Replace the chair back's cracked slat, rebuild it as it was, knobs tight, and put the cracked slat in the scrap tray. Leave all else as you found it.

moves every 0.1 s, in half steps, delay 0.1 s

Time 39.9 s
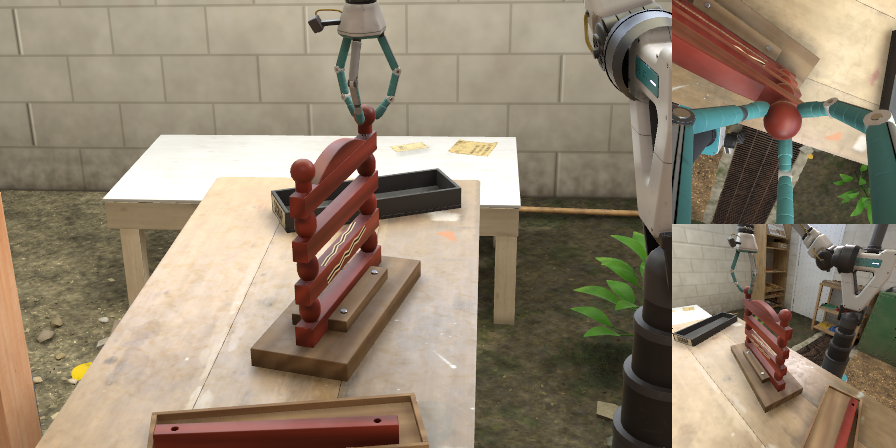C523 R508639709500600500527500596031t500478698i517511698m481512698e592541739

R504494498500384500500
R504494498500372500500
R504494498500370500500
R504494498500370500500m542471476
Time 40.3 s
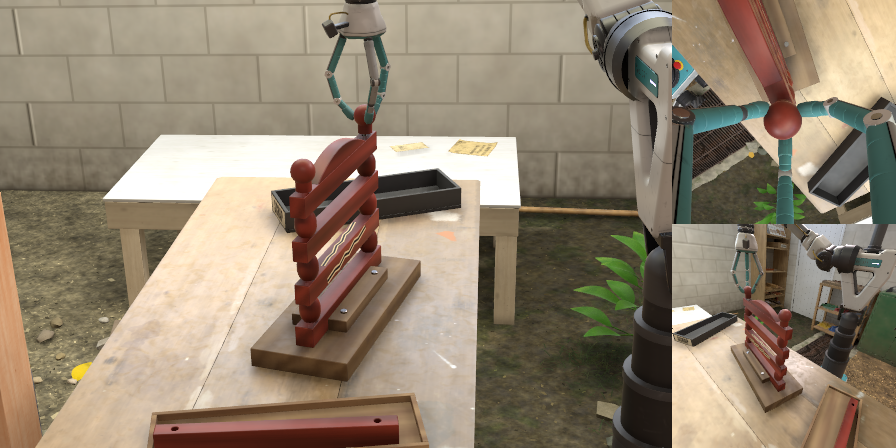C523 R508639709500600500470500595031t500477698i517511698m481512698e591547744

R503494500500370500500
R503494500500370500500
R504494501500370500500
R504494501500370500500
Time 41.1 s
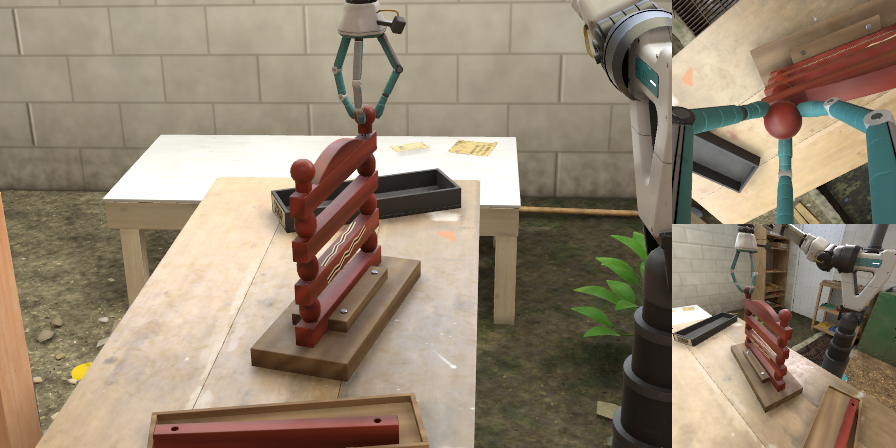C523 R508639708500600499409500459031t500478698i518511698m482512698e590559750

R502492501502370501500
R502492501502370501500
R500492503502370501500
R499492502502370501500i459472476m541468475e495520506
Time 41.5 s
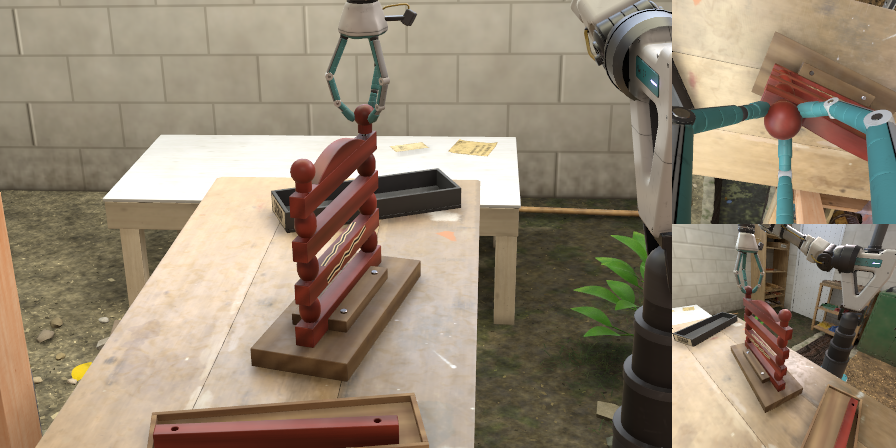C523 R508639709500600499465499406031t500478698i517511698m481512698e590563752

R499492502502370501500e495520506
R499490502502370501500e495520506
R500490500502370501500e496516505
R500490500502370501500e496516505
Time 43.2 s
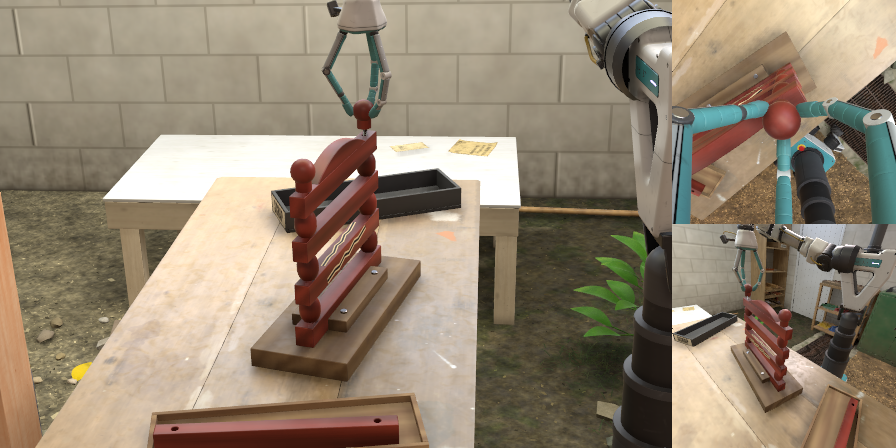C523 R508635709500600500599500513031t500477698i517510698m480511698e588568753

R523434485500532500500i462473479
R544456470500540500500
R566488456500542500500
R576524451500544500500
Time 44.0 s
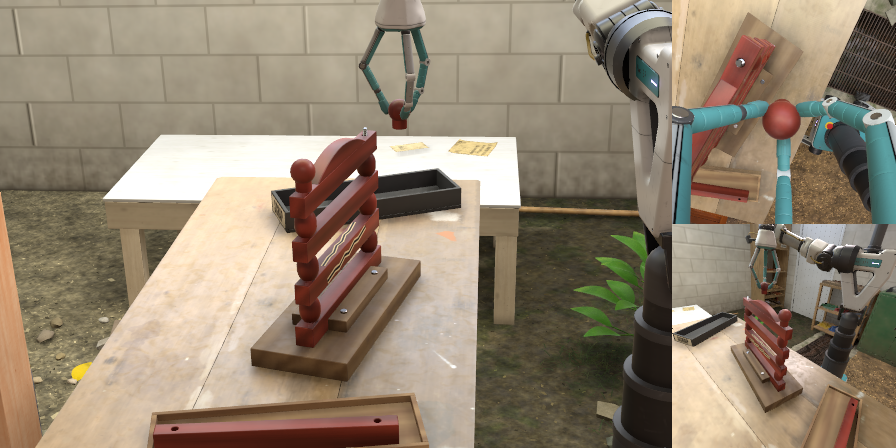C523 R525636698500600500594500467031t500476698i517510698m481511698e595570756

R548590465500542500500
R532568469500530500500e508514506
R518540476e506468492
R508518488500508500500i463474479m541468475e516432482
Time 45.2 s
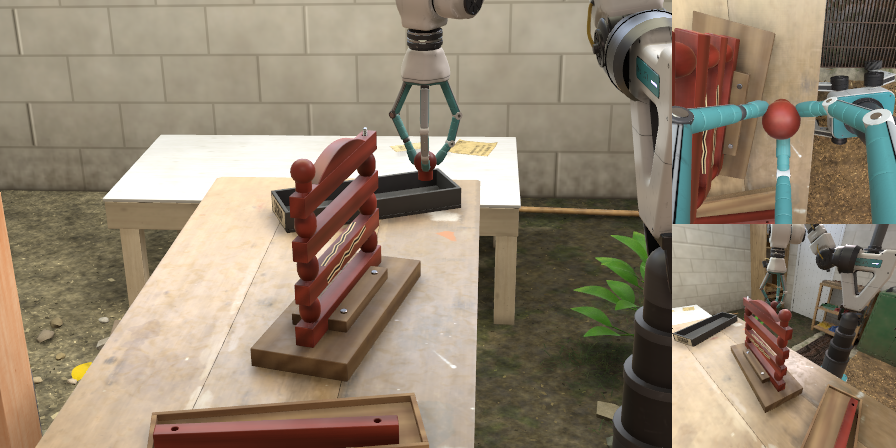C523 R534656691501600500580499440031t500476698i517509698m480510698e597526725

R502506501e489484472
R503504500500502500500e492490485
Re495498496
R503498497
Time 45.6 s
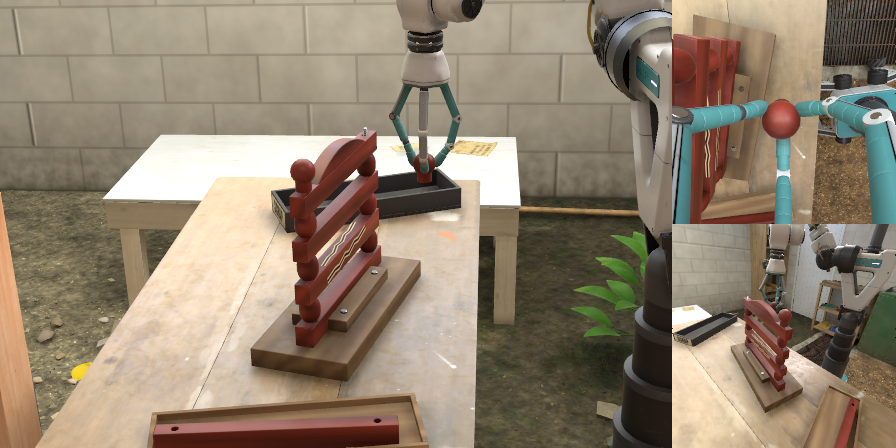C523 R534657692500600500579500438031t500476698i517509698m481510698e596521719

hold
hold
Rt500537485i464474481m540468475
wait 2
R503474503500510500500e523510522
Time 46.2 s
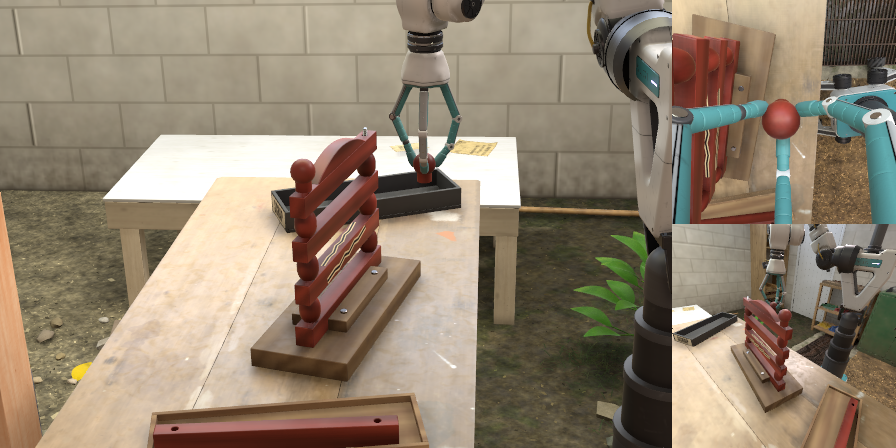C523 R534657692500600500579500438031t500476698i517509698m481510698e596521718

R504452511500522500500e547518540
R507438532500534500500e569532561
R512444557500542500500e575546575
R514462585500546500500e579568589
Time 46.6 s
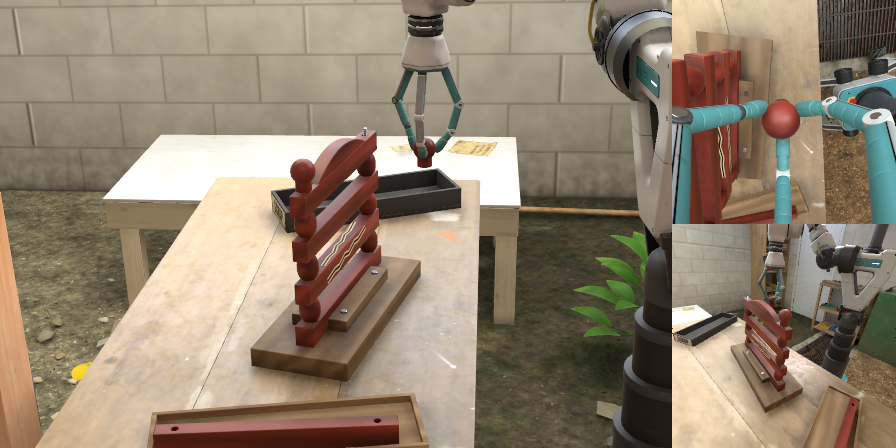C523 R535649696500600499569500428031t500476698i517509698m480510698e603523723

R515480605501546498500i465474481m540468475e574568579
R516496614503546500500e559548551
R516508611503546500500
R515526602503546500500e535534530
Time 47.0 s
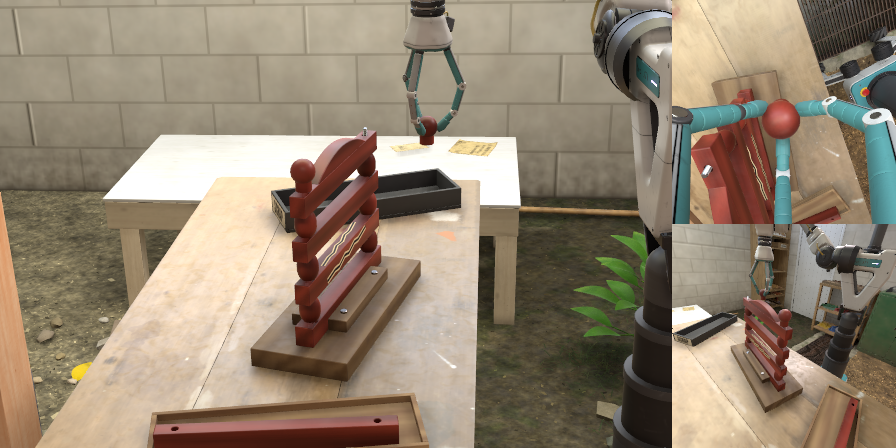C523 R537646714500600499546499411031t500476698i517509698m481510698e616534737

R514544594503546500500e519536530
R514568583503546500500i466475482e499530526
R512582576503548500500e480518517
R511594567503548500500e467520517
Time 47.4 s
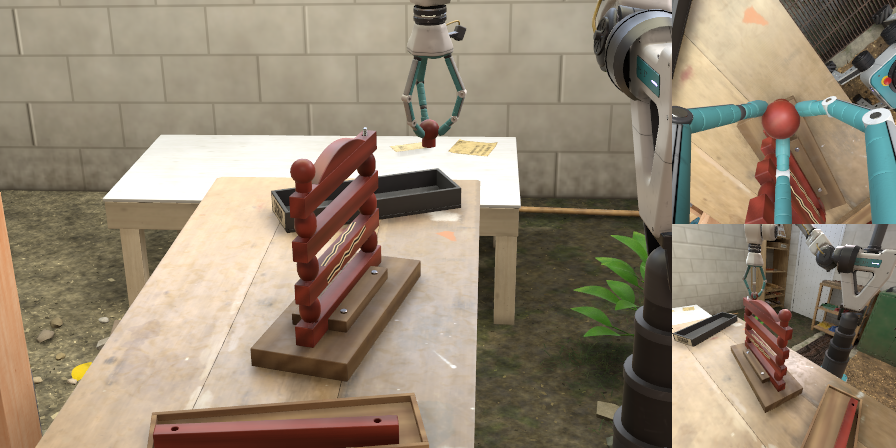C523 R539654729500600499522499403031t500476698i517509698m481510698e621539741

R509598566503546500500e462526520
R511602564502546501500e459532523
R511602564502546501500e458538527
R511602564502546501500e458546530
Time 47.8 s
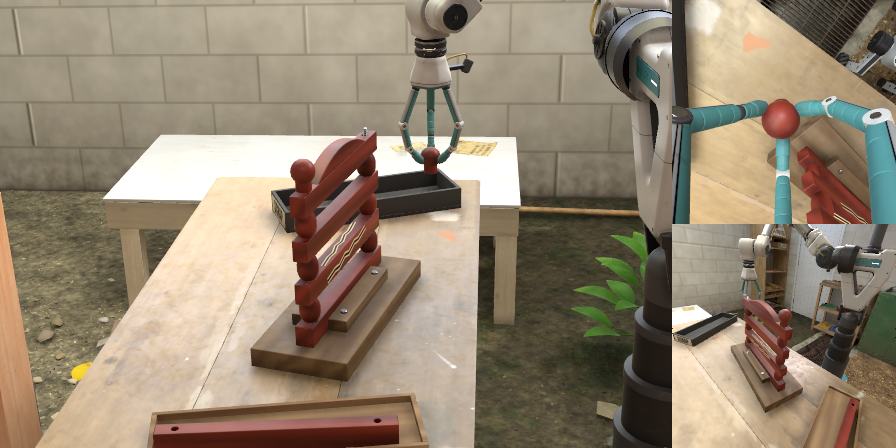C523 R541674743500600499490499401031t500476698i517509698m481510698e614543744

R511602564502546501500e460556532
R511602562502546501500
R510600559502546501500
R509596547502544501500i467475482m540467475
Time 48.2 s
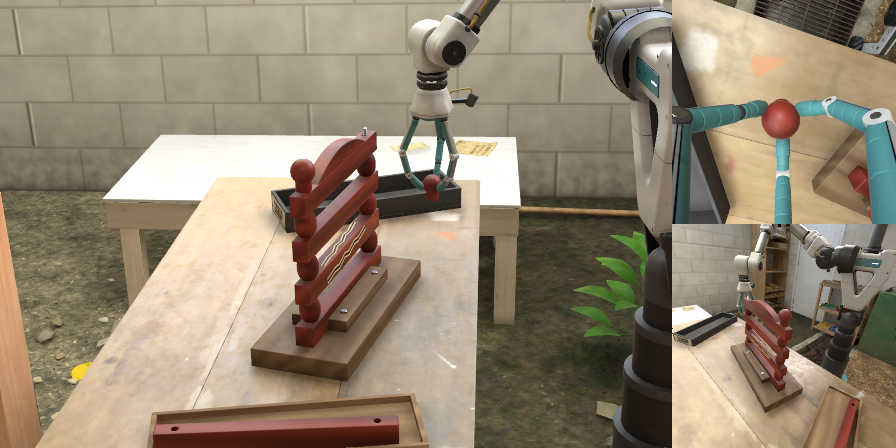C523 R542693755500600499462499408031t500476698i517509698m481510698e607551749

R509588536502540501500
R504576520502532501500
R503562508502524501500
R502546501502514501500e489546517
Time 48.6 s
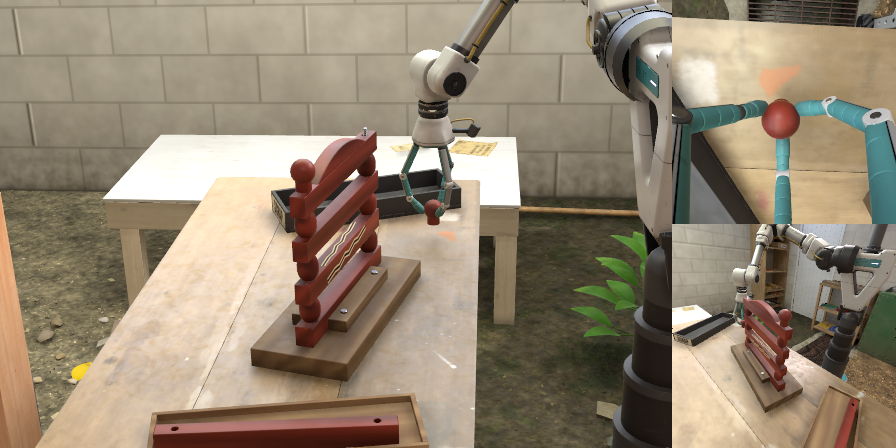C523 R543708761500600500442500419031t500476698i517509698m481510698e603563755

R501530498t500529490i475481488m532476483
R501514498t500510497i491493497m511491496
R503506497500500500500t500499500i501500500m499500500
Rt500499500i501501500m499500500
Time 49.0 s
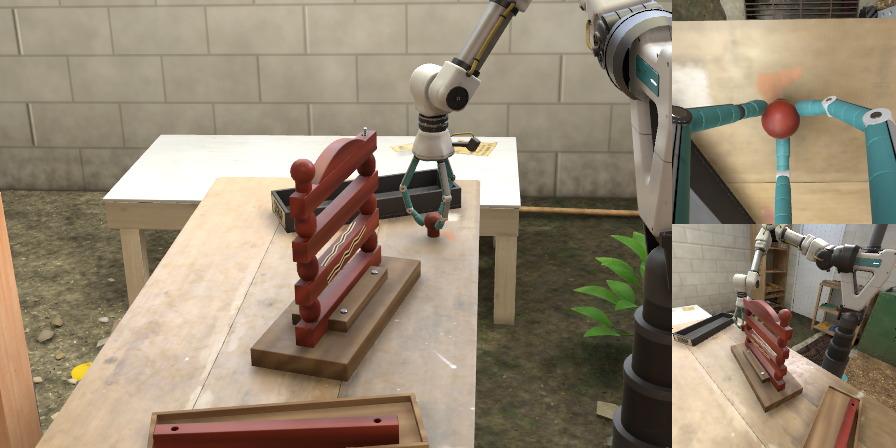C523 R543714762500600500438500421033t500474698i518509698m480510698e602569757

Rt500499500i501501500m499501500
Rt500499500i501501500m499501500
Rt500498500i502501500m498501500
hold
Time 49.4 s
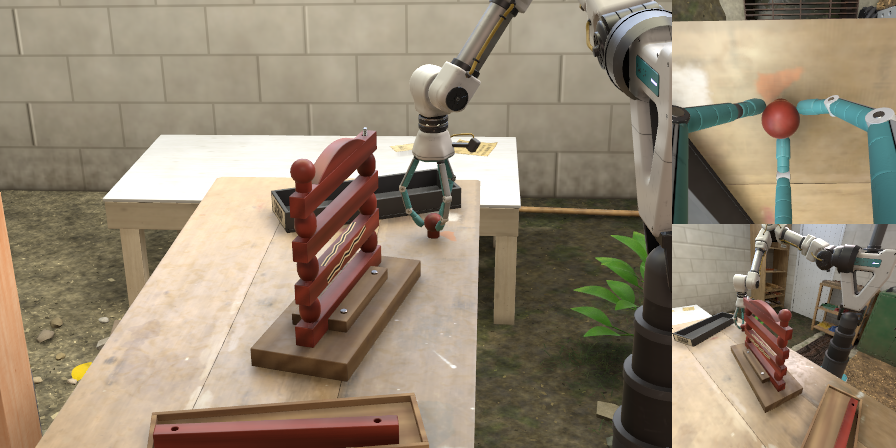C523 R543714762500600500438500421038t500472698i520510698m478512698e602569757

hold
Ri504503500m498502500
Rt500500501i504503501m497502501
Ri504503501m498502501
Rt500499501
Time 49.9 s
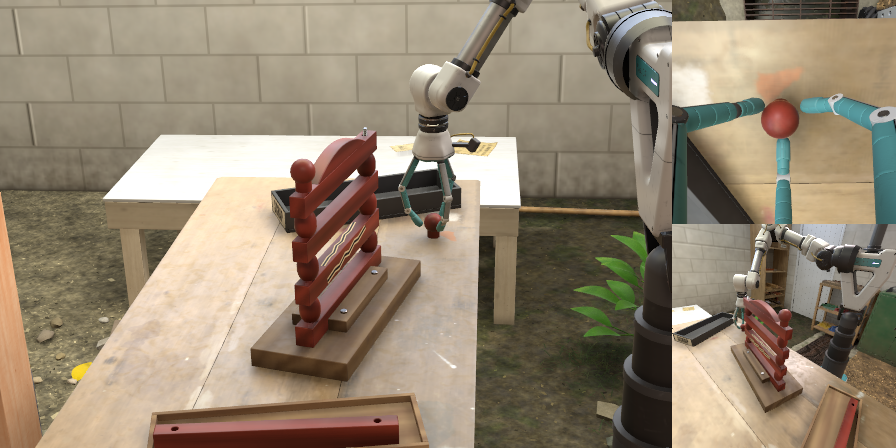C523 R543714762500600500438500421044t500471698i524513699m475514699e602569757

Rm499501500
R503494497t500497500i503502500m497502500
R503482497t500496500i504503500m496503500
R501468498m497502500
R501454498t500498500
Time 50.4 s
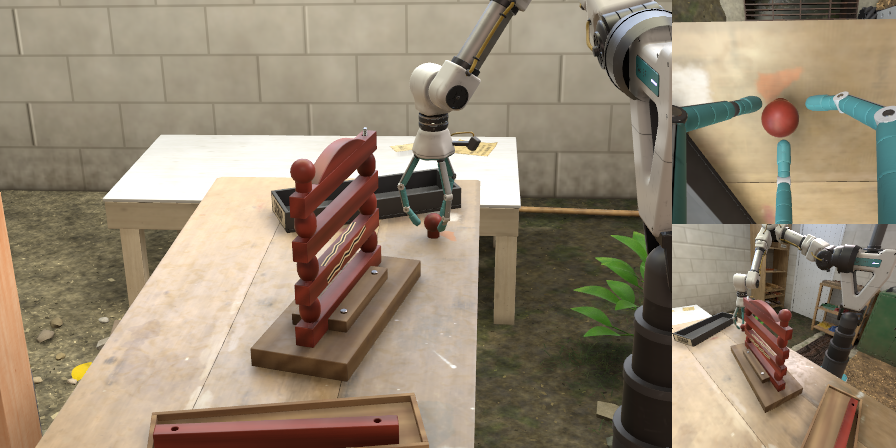C523 R543713762500600500438500421054t500467699i529516699m471517699e602568757

R503448497
R503452497
R503462497
R503476497
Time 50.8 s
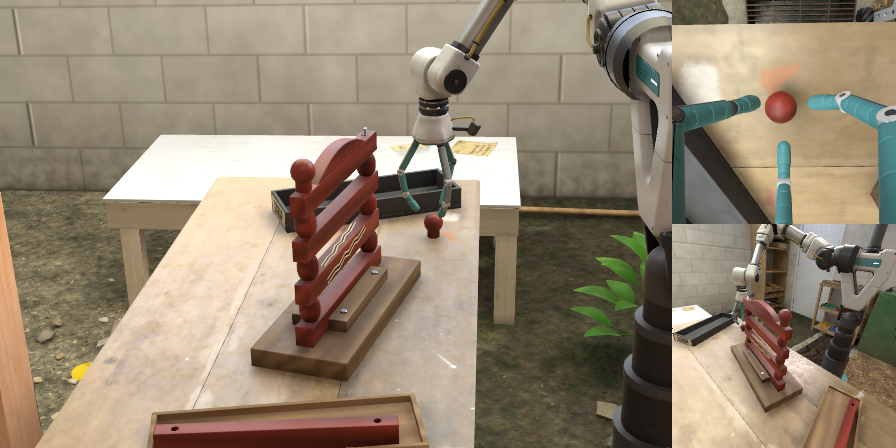C523 R543705762500600500438500421056t500466699i530517699m470517699e603562754

hold
hold
hold
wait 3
Re517524511
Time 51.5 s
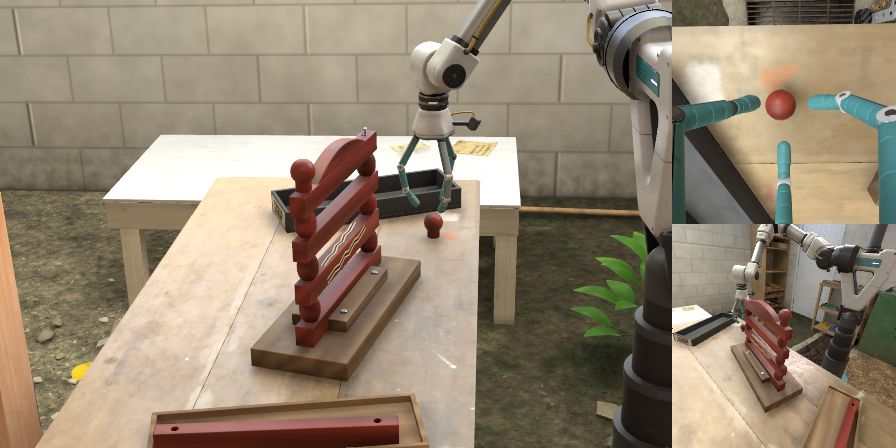C523 R543703762500600500438500421056t500466699i530517699m470517699e604560754

Re533540520
Re545552525
Re547556525
Re544556522
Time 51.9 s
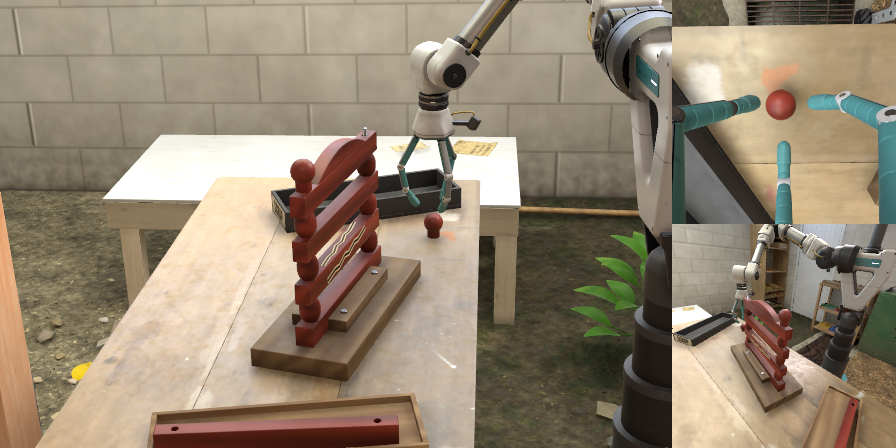C523 R543703762500600500438500421056t500466699i530517699m470517699e609564756

Re538554520
Re535554517
Re528548513
Re525546511
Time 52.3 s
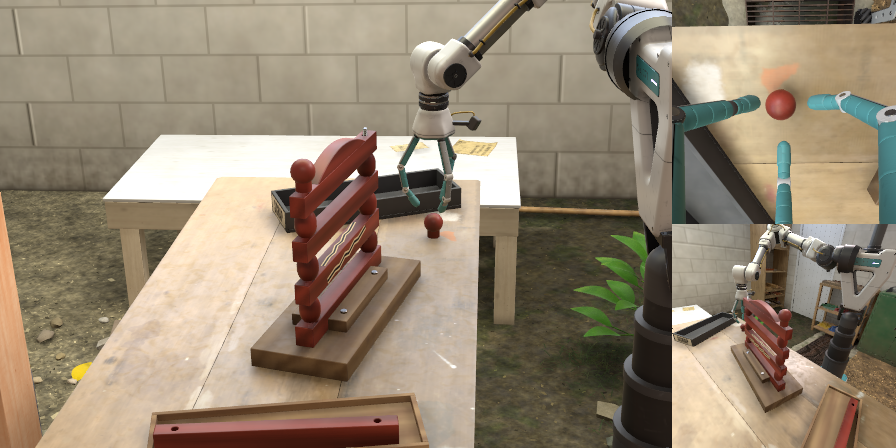C523 R543703762500600500438500421056t500466699i530517699m470517699e616572759

Re523544510
Re522540508
Re518538507
Re516536506
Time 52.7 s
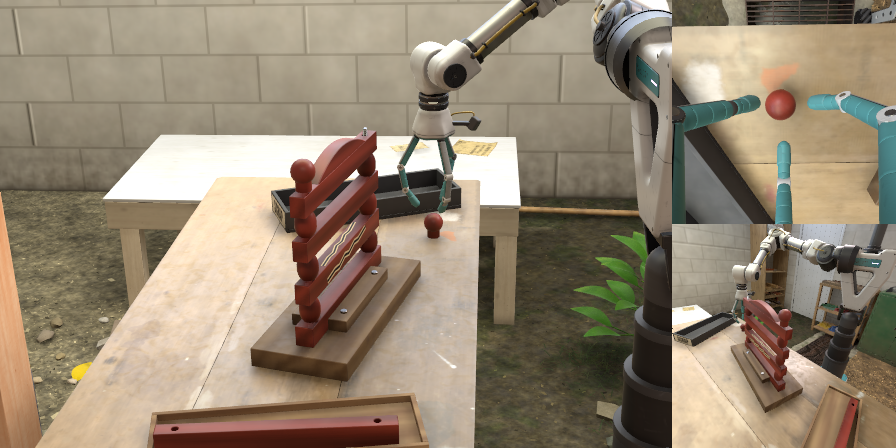C523 R543703762500600500438500421056t500466699i530517699m470517699e621579761

Re516538506
Re515536505
Re510534503
R501498498e513532503
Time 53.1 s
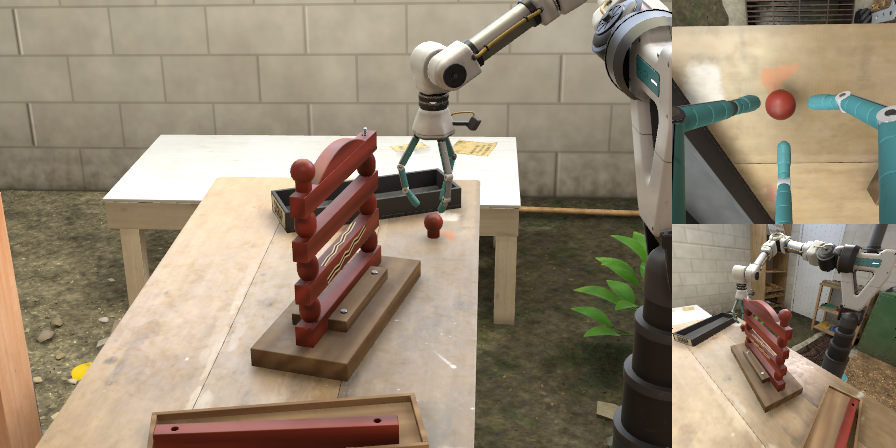C523 R543703762500600500438500421056t500466699i530517699m470517699e625585761

Re509530502
Re509530502
Re512530502
Re512528502
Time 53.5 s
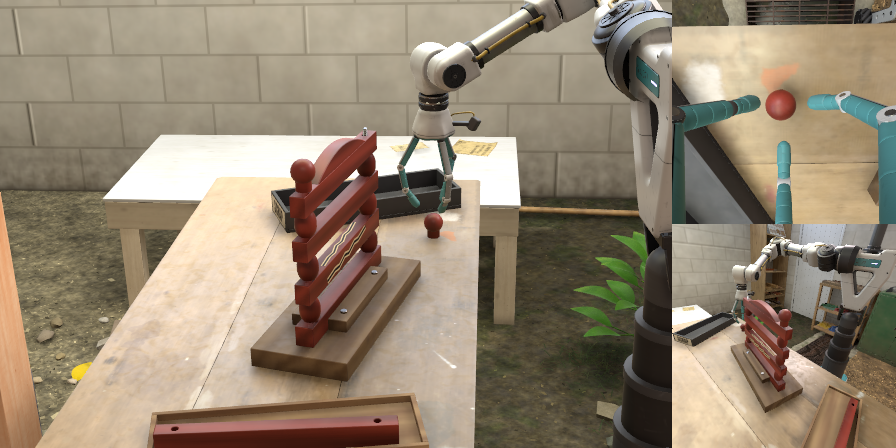C523 R543703762500600500438500421056t500466699i530517699m470517699e627590762

Re507528501
Re510526501
Re510528501
Re506528500
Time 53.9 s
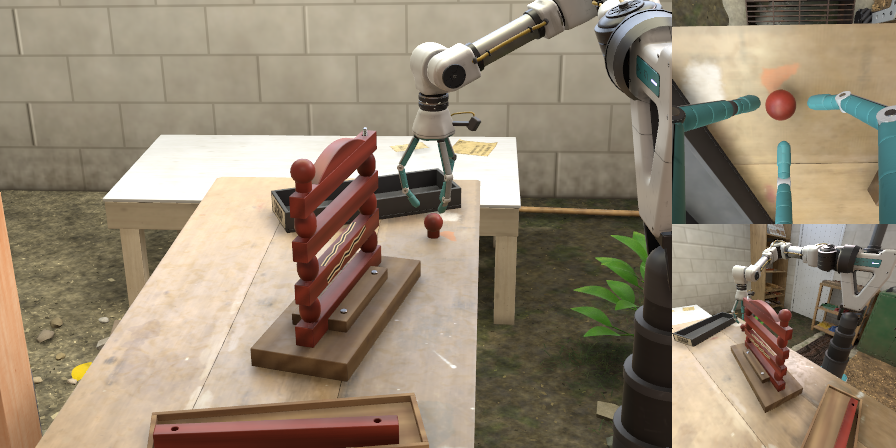C523 R543703762500600500438500421056t500466699i530517699m470517699e629595762

Re507530501
Re506528500
Re507528501
hold
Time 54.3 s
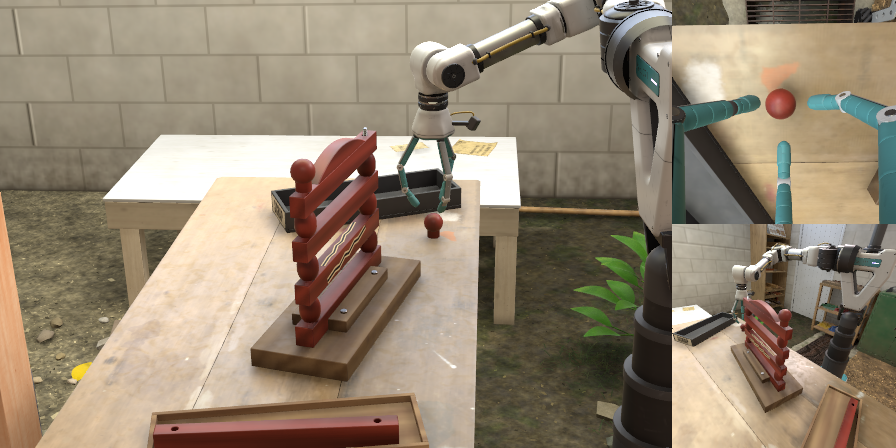C523 R543703762500600500438500421056t500466699i530517699m470517699e631600762

hold
hold
hold
R498474490500508500500
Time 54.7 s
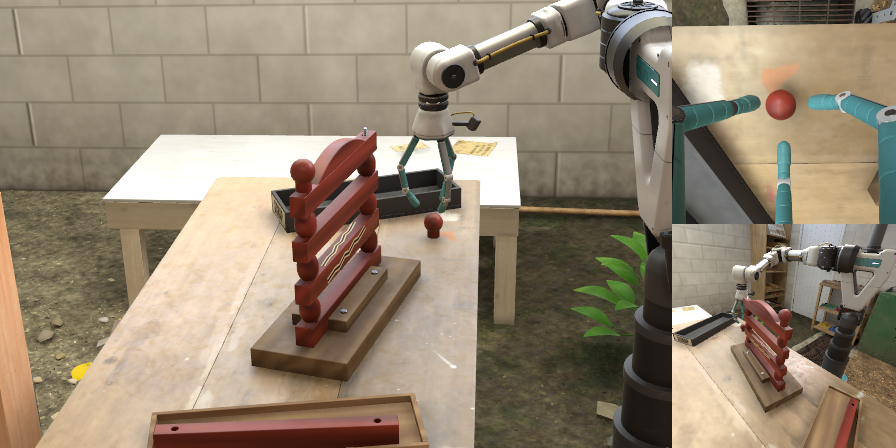C523 R543703762500600500438500421056t500466699i530517699m470517699e632602762

R494450482500518500500e504506501
R486420470500528500500e503508500
R483400459500536500500
R476386451500542500500
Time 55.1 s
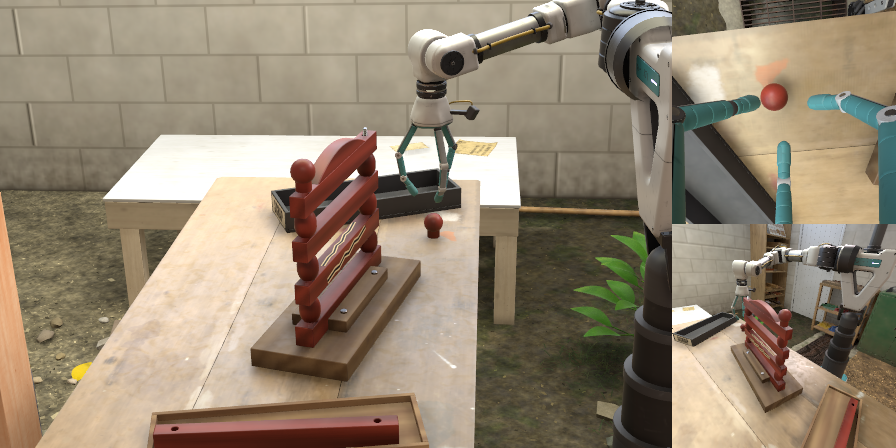C523 R541694759500600500429500429056t500466699i530517699m470517699e632603762

R477382446500544500500
R476380448500544500500
R478380449500544500500
R476380448498544499500
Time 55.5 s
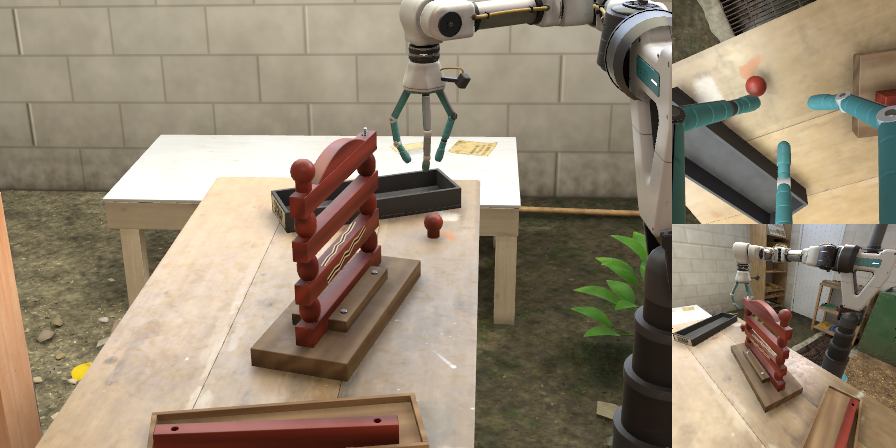C523 R537673750499600500413500451056t500466699i530517699m470517699e630602762

R477380446498546499500
R477380446498546499500
R477380446500546500500
R473386443500544500500
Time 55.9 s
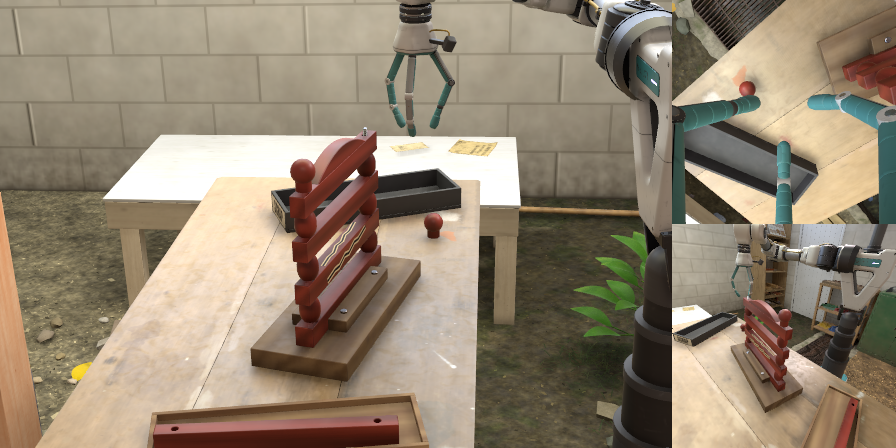C523 R533655742500600500404500473056t500466699i530517699m470517699e621600763

R469396434500544500500
R462418418498544499500
R454440403498546499500
R447460389500546500500e405464482
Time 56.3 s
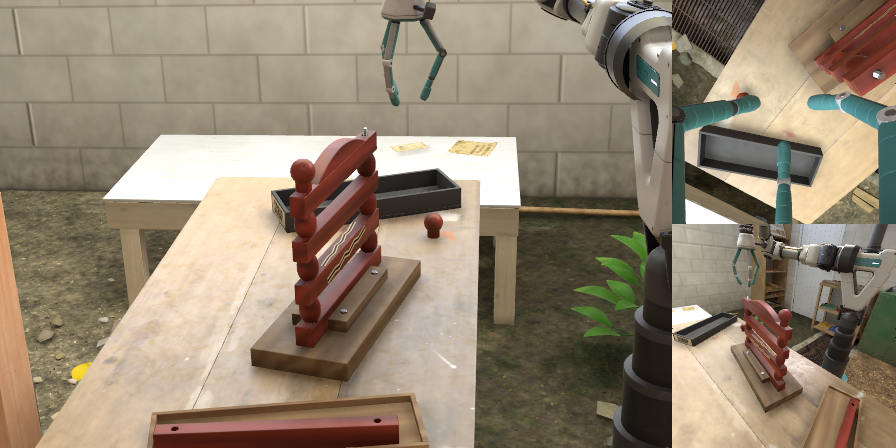C523 R526635729500600500400500504056t500466699i530517699m470517699e607596763

R444472384500546500500e405462476
R445478382500544500500e404458471
R445482382500544500500
R444482384499546502500
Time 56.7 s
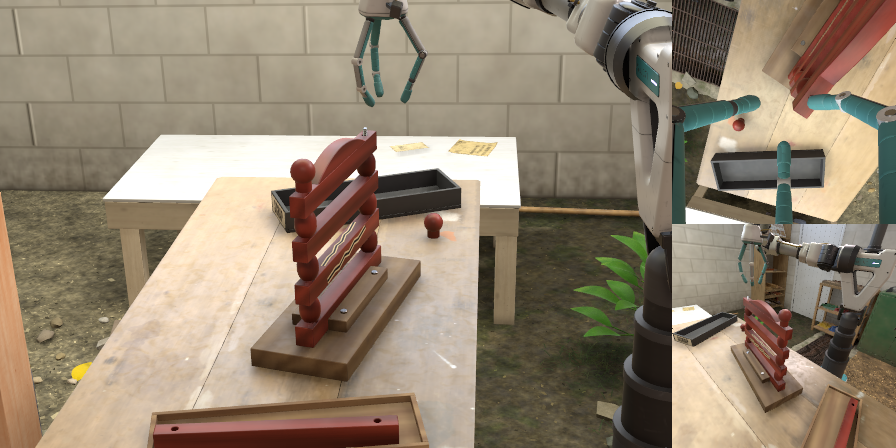C523 R516631709500600501405500531056t500466699i530517699m470517699e589589758

R444482381499546502500
R444482381499546502500
R444482381499544502500e407464439
R445482382499544502500e416462436
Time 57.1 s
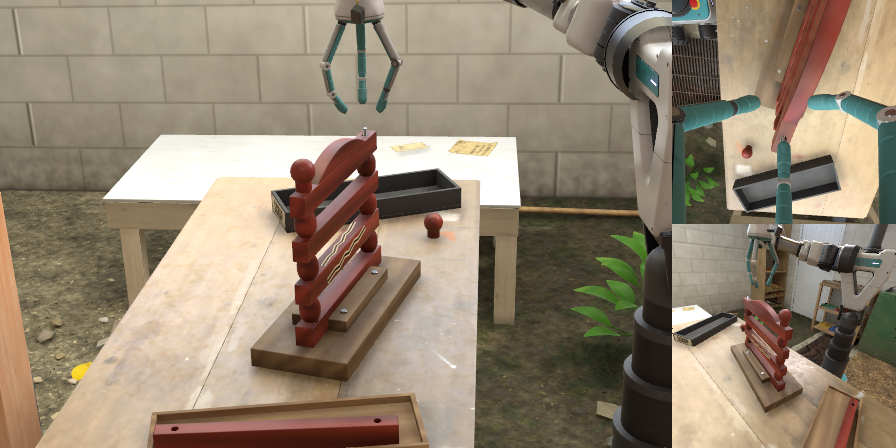C523 R506628688500600501417500556056t500466699i530517699m470517699e570582750

R445480382499544502500e419464431
R445482382499546502500e422466425
R443480383499546502500
R444482384499544502500
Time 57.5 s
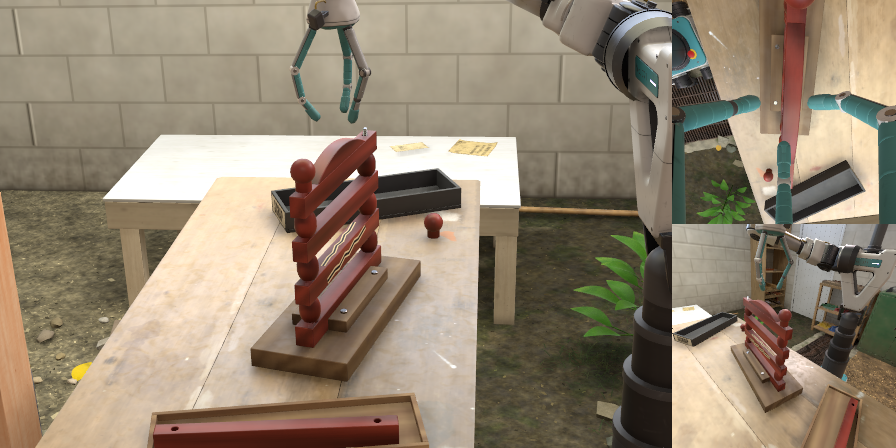C523 R495625667501600500436500577056t500466699i530517699m470517699e554575736

R446484385500544503500
R449492391500544503500
R454500403500542503500
R471516433499536502500
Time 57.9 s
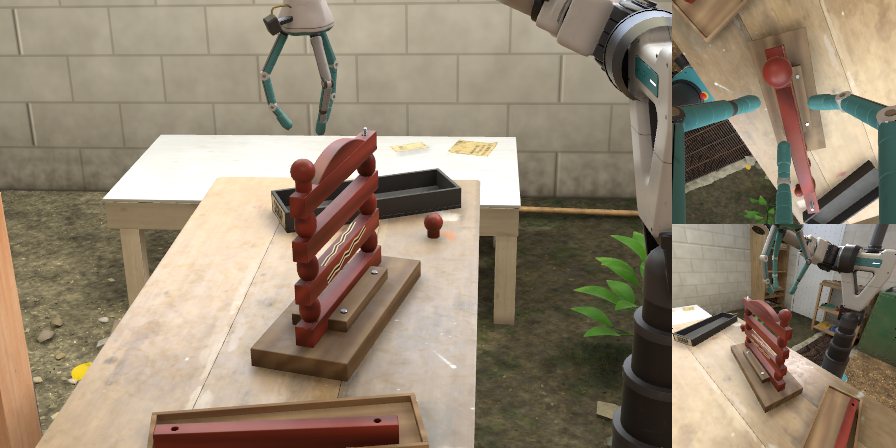C523 R486623650500600501456500590056t500466699i530517699m470517699e541570720

R484528463499526502500e484502476
R498526487500516500500e495506496
hold
hold
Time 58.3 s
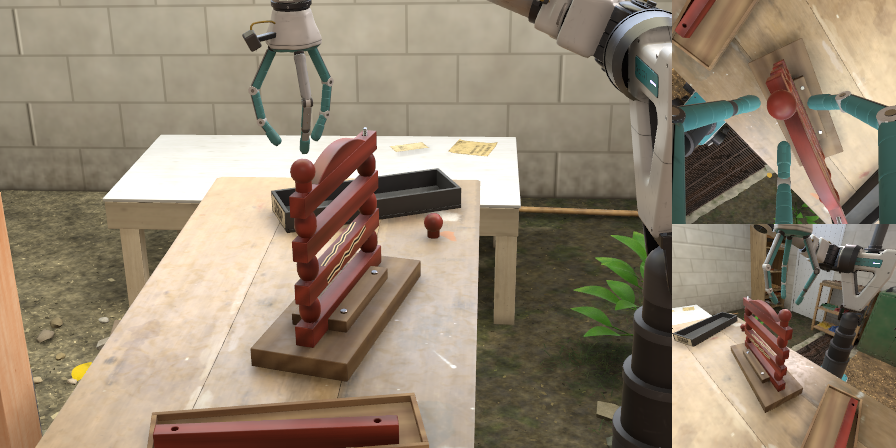C523 R482627641500600501474500596056t500466699i530517699m470517699e537569712

hold
hold
R503512497499504502500
R503528497499510502500
R503544497500516500500
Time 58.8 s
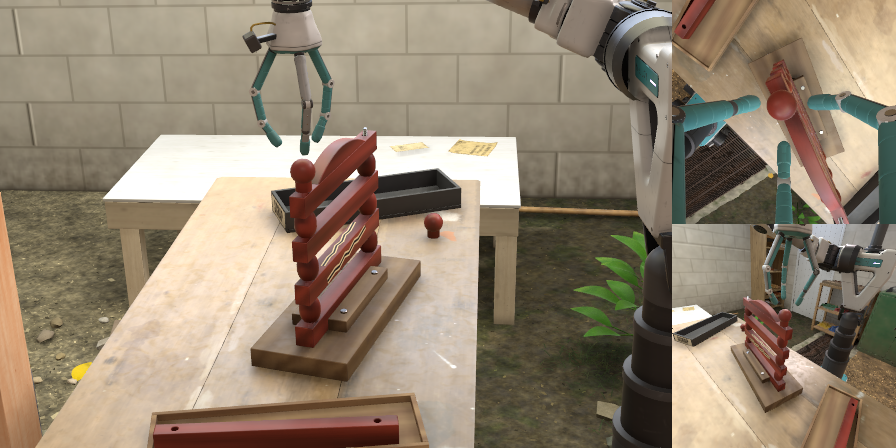C523 R482628641500600500475500597056t500466699i530517699m470517699e537570713

R503548497500518500500
R504544495500516500500
R504536495500512500500
R503522497500508500500
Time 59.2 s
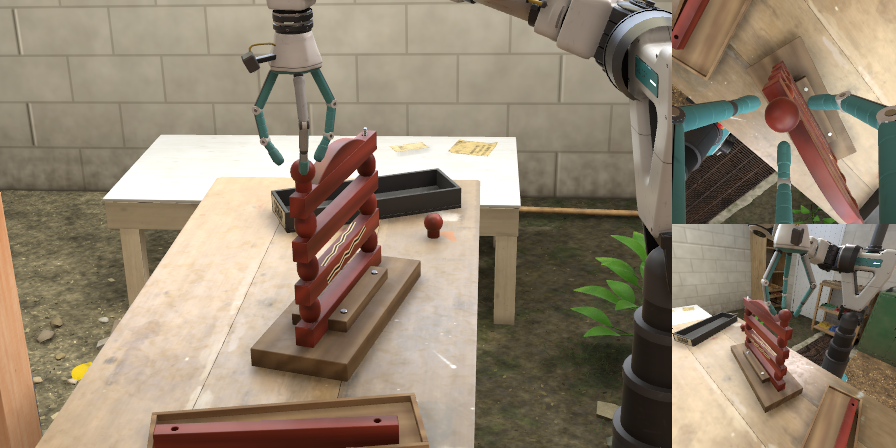C523 R482635641500600500483500599056t500466699i530517699m470517699e536573714

hold
hold
Rt500502500i498499500m502499500
Rt500508500i493496500m507496500
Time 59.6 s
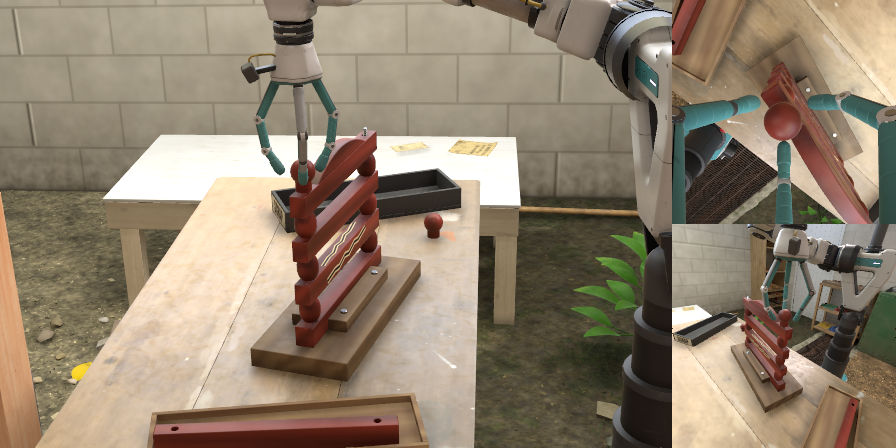C523 R482639641500600500488500599056t500466699i530517699m470517699e536575714

Rt500512500i490494500m510494500
Rt500512500i490494500m510494500
Rt500506500i495497500m501500500
Rt500507498i491495497m512493496
